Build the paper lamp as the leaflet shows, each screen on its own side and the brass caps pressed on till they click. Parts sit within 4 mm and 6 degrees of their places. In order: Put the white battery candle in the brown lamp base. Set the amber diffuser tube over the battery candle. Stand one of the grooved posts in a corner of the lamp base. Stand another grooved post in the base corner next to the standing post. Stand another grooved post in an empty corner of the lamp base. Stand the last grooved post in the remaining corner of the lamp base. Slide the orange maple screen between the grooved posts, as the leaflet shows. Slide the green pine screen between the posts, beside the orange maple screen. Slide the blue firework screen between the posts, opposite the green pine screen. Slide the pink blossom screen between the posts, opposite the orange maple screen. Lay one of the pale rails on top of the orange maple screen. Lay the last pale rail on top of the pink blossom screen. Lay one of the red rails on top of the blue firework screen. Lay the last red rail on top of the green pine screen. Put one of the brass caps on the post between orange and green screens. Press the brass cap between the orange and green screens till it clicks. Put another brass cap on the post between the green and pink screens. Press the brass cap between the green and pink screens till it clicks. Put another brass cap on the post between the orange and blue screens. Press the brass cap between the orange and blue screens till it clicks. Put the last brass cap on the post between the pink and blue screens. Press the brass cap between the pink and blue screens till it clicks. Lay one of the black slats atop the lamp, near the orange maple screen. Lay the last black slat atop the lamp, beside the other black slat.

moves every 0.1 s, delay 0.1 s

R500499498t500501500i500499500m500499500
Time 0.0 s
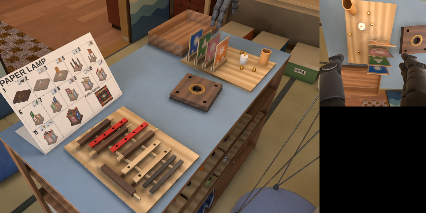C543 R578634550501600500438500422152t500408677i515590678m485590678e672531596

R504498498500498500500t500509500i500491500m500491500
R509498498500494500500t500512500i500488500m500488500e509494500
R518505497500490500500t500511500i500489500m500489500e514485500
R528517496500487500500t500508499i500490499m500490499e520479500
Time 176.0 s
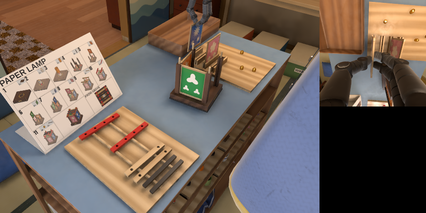C543 R549645562500600500578500437000t500489675i515510677m485509678e622516490

hold
hold
R500487496500503500500
R500475492500508500500
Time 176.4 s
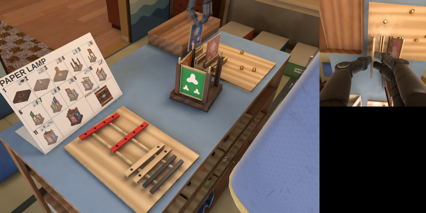C543 R549645562500600500578500437000t500489675i515510677m485509678e623516490

R500463485500513500500
R500459478499516500500
R501459473499518500500
R501463469499519500500e519485497
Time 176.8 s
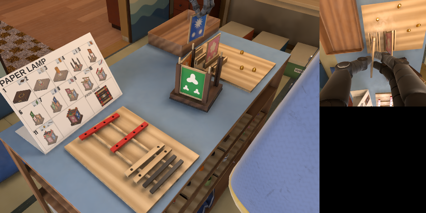C543 R549630555499600501564501423000t500489675i515510677m485509678e630509490

R501465467499520500500e517485497
R500468466498520500500e512480496
R501471464498520500500e513480495
R500472464498520500500e511480495
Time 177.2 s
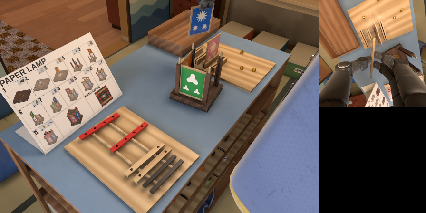C543 R550616542499600500539501408000t500489675i515510677m485509678e640501488

R501474464498520500500e510481495
R501476464498519500500e511485495
R501479464498519500500e510490496
R501481465498520500500e508485495
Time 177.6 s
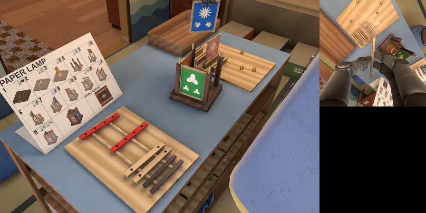C543 R550606527498600500511500401000t500489675i515510677m485509678e647492485

R501483465498520499500e507486495
R501486465498520499500e507495497
R501491466498520500500e510501498
R501495468498519500500
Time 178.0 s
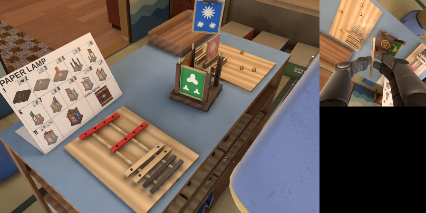C543 R551600512498600499478498403000t500489675i515510677m485509678e653487483

R501502472498518500500
R501509476498517499500
R500514483498514499500
R499515490499509500500
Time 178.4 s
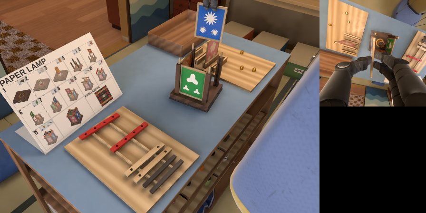C543 R551602503498600498457497410000t500489675i515510677m485509678e655489483

R499509495500505500500
R500502497
hold
hold
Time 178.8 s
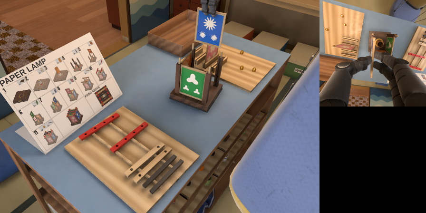C543 R551606501498600497451497413000t500489675i515510677m485509678e655492483

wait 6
R499499498
hold
hold
R500498499
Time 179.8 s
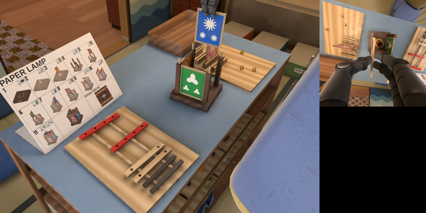C543 R551606501498600497451497413000t500489675i515510677m485509678e655492483

R501502498499500501500
R502510497
R502516497499500501500
R501518498e499509502
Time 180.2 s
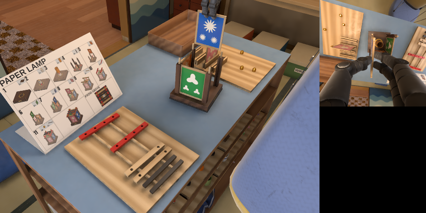C543 R552610501498600496451495413000t500489675i515510677m485509678e656493484

R500515499
R499510498
R499506498
R500504498
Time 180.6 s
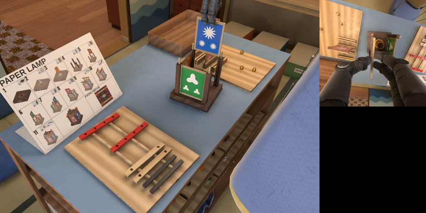C543 R552616501497600496451495413000t500489675i515510677m485509678e655496484

R500503498
hold
hold
hold
R500505498
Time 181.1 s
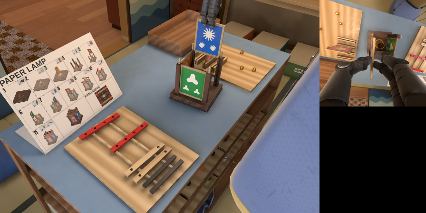C543 R552618501497600496451495413000t500489675i515510677m485509678e655497484

R500513498
R500522499
R500528499
R500533498500500500500e492516504
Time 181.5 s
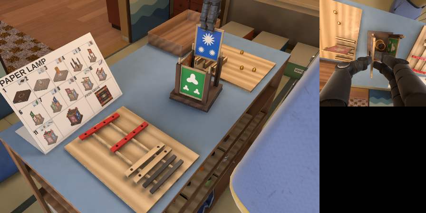C543 R552625501497600496451495413000t500489675i515510677m485509678e654500485

R500535498
R499534498
R500534498
R500533498
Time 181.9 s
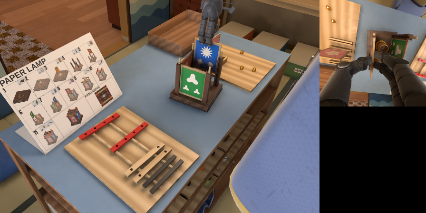C543 R552640501498600495451495413000t500489675i515510677m485509678e651507487

R500531499e491516503
R500524498e493512502
R500516498
R500507498
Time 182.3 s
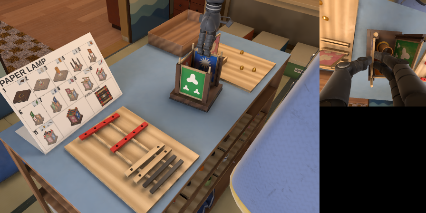C543 R552653501498600495451495413000t500489675i515510677m485509678e648513488

hold
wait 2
Rt500514494i500488495m500488495
Rt500499500i500499500m500499500
Rt500499500i500501500m500501500
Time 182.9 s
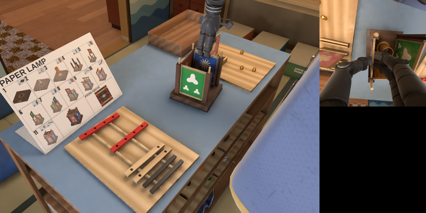C543 R552654501497600496451495413000t500489675i515510677m485509678e648515488

Rt500498500i500503500m500503500
Rt500497500i500504500m500504500
hold
hold
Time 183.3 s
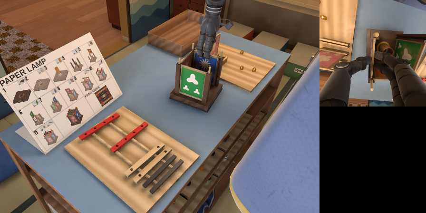C543 R552654501497600496451495413005t500485676i515513678m485512678e648515488

Rt500499500i500503500m500504500
Rt500498500
Rt500498501
R500493499
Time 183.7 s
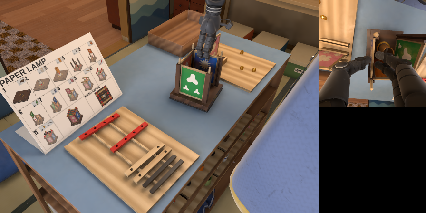C543 R552654501497600496451495413011t500483676i515516678m485517678e648515488

R500482499i500501500
R501475502500496500500t500498500i500502500m500501500
R503476505500490500500
R504482510501485500500t500499500m500501500
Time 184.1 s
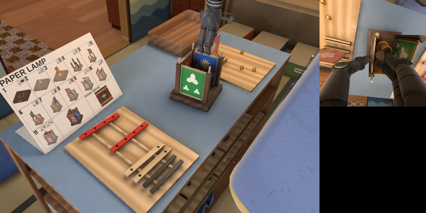C543 R552647502497600496455495411014t500481677i515518678m485518678e650512488

R506488515501483500500
R507492519501482499500e496492500
R508494521501481500500e496493500
R507494521502481500500e497494500
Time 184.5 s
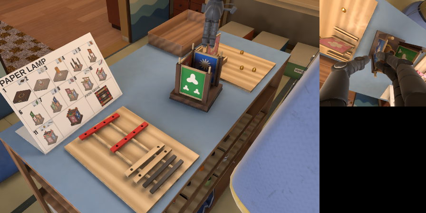C543 R555643509498600496479496402016t500480677i515518678m485518678e650508487

R509496521502481500500e497497500
R509497521502481500500e498500500
R508497522501482500500e503507500
R508497522501482500500e501510501
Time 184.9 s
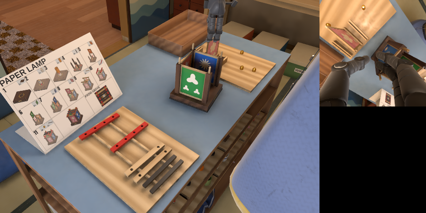C543 R559642519499600497507497400016t500480677i515518678m485518678e650505487

R508498522502482500500
R508500522502481500500
R508501522502481500500
R508500522501481500500
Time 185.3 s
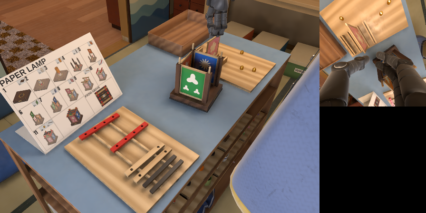C543 R562642529499600498534498406016t500480677i515518678m485518678e651507487

R508500522501482499500e495510502
R508502521502482499500e496512502
R509504519502482500500
R507504518502482500500
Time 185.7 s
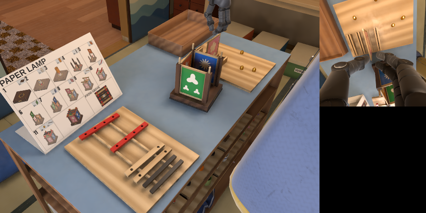C543 R566643539500600499558499419016t500480677i515518678m485518678e649509487

R505505515501483500500
R503506511501486499500e494511502
R502506506501489499500e497515502
R502505502501494500500e500512501
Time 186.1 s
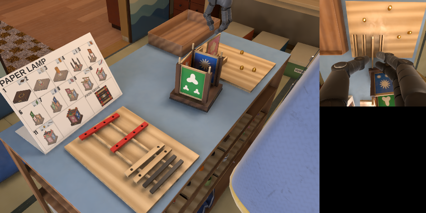C543 R568646546501600500575499434016t500480677i515518678m485518678e647510488

Re498507501
R500499498501499500500
hold
hold
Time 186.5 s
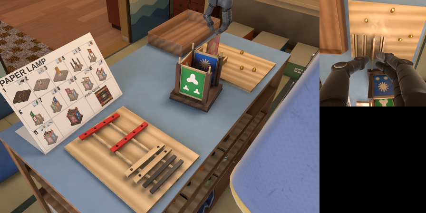C543 R568647546501600501578500438016t500480677i515518678m485518678e648513488

hold
hold
R500506497499501500500
R499514496
R499518497
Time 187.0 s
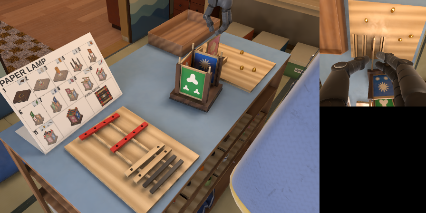C543 R568650546501600500578499437016t500480677i515518678m485518678e647515488

R499515499
R500513498
R500510498
R500505498
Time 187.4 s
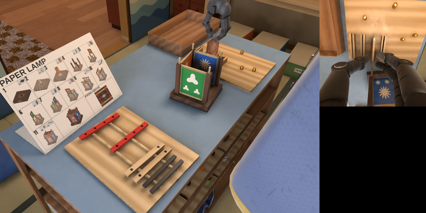C543 R568656546501600500578499437016t500480677i515518678m485518678e646518489

hold
hold
Rt500504500i500497500m500496500
Rt500505500i500496500m500495500
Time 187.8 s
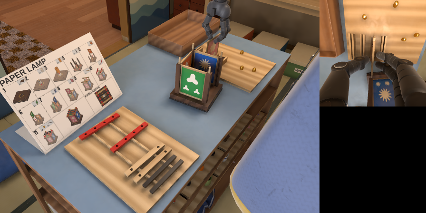C543 R568658546501600500578499437016t500480677i515518678m485518678e645519489

Rt500505500i500496500m500495500
Rt500505500i500496500m500495500
Rt500505500i500496500m500495500
Rt500505500i500496500m500495500
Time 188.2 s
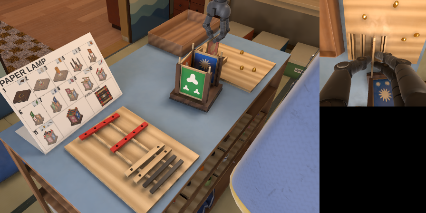C543 R568658546501600500578499437004t500486677i515514678m485513678e645519489

Rt500500499i500496501m500499500
Rt500506498i500497499m500495498
Rt500518491i500488494m500486493
Rt500528484i500481489m500478489
R500497499t500530482i500478488m500476487
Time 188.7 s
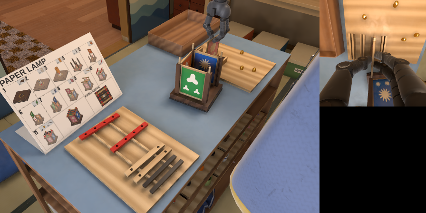C543 R568658546501600500578499437000t500489676i515511678m485511678e645519489

R500490498t500529483m500476488
R500483498
R500476498
R499474499
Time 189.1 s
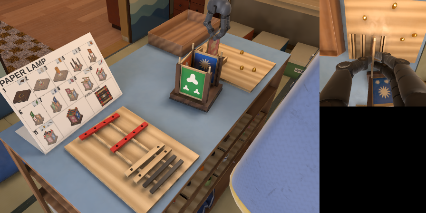C543 R568654546501600500578499437000t500490676i515511677m485510678e647517489

R499477499
R500483498
R500489499
hold
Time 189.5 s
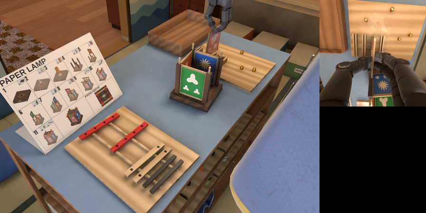C543 R568646546500600500578500437000t500490676i515511677m485510678e649513488

hold
hold
R499487497e497495500
R499475495e500489499
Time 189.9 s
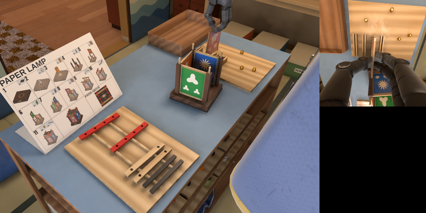C543 R568645546501600500578499437000t500490676i515511677m485510678e649513488

R498461491500499500500e506483497
R498454485e508480496
R496451476499498499500
R494454469499497499500
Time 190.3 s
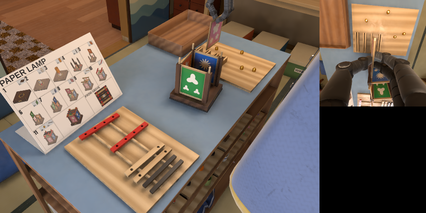C543 R568629542500600500578500438000t500490676i515511677m485510678e653505486

R493459462499497499500
R493464457499497499500
R493469452499497499500e508486495
R492474449498497499500e506485495
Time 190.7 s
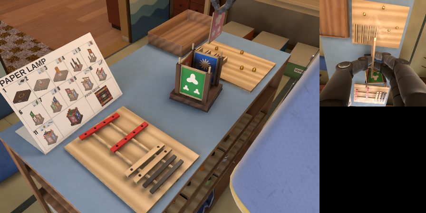C543 R565613526501600500581499441000t500490676i515511677m485510678e659497484

R491479447498497499500e500479495
R491483446498496499500e499479495
R491486445498496499500e499486497
R492491444498496499500e499495499
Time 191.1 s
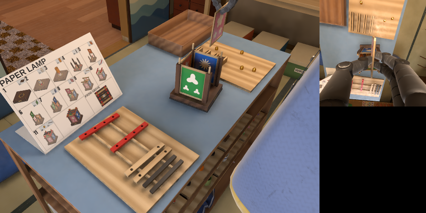C543 R562605504502600499584498445000t500490676i515511677m485510678e661488481

R491495447498496499500e497498501
R492500452498497499500e494500502
R493505463498497500500e494502502
R496508475e496505502
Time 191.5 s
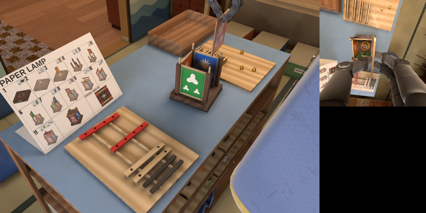C543 R558604484503600498586497449000t500490676i515511677m485510678e659486481

R498506486499499500500e499506502
hold
hold
R500498499499500500500
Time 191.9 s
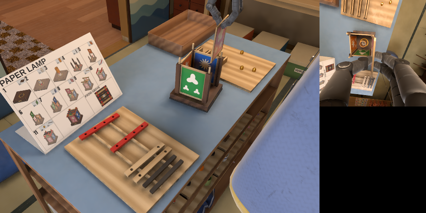C543 R558606479503600498587496451000t500490676i515511677m485510678e657486481

hold
hold
hold
R499506496
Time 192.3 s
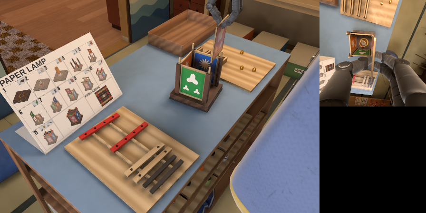C543 R558606479503600497587496451000t500490676i515511677m485510678e657486481

R499514495500499499500
R499519496
R499518497
R500513498
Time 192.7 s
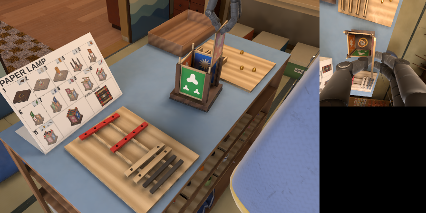C543 R557613478504600497587495452000t500490676i515511677m485510678e655489483

R500508498
R500505498
R500504497
R499502498t500528485i500478489
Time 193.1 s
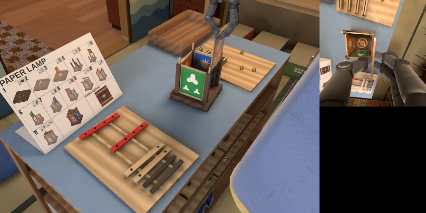C543 R558617478504600497587495452000t500490676i515511677m485510678e655492483

hold
hold
hold
R500505498
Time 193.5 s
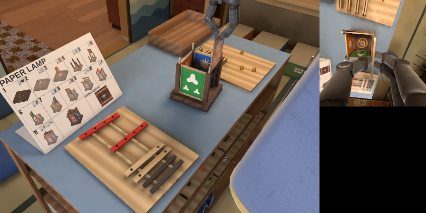C543 R557618478504600497587495452000t500490676i515511677m485510678e654492484

R500513498e500507502
R500522499e498511503
R500528499500500501500e498517504
R500533498e497519504
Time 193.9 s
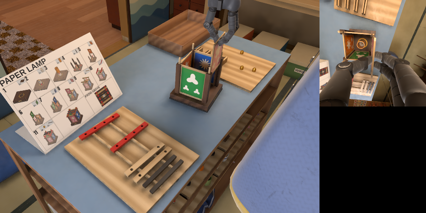C543 R557625478504600497587495452000t500490676i515511677m485510678e653495484

R500534498
R500535498
R500534498
R500534497
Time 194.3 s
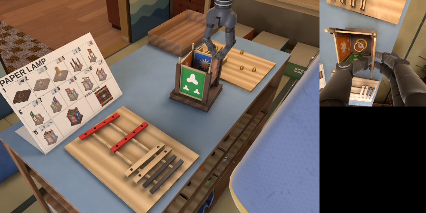C543 R558640478503600496587495452000t500490676i515511677m485510678e650503486

R500531498e499532503
R500524498e502531502
R500516499
R500506499
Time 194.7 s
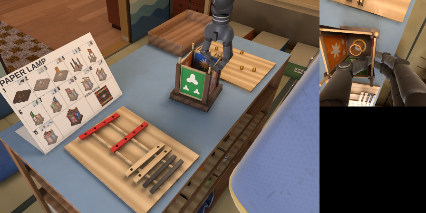C543 R558653478504600496587495452000t500490676i515511677m485510678e649514488

R500502498
hold
hold
Rt500514493i500488495m500487494
Rt500501500i500499500m500499500
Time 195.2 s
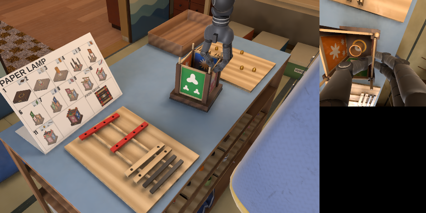C543 R558654478503600497587496452000t500489676i515511677m485511678e649515488

Rt500499500i500501500m500501500
Rt500497500i500503500m500503500
Rt500497500i500504500m500503500
Rt500495500i500505500m500505500
Rt500495500
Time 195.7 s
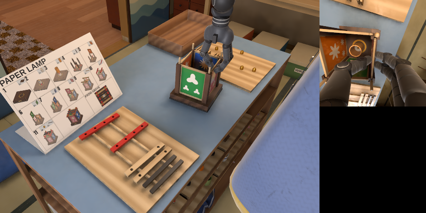C543 R558654478503600496587496452006t500486676i515515678m485514678e649516488

Ri500502500
hold
hold
R499492499
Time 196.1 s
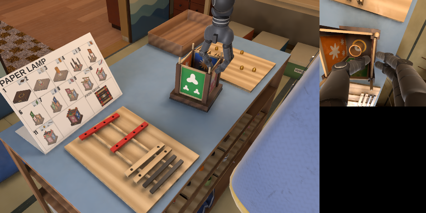C543 R558654478503600496587496452013t500481676i515517678m485517678e649515488

R499481499
R497468497500501500500
R494459493
R487459484501502499500t500502500i500499500m500498499e494479500
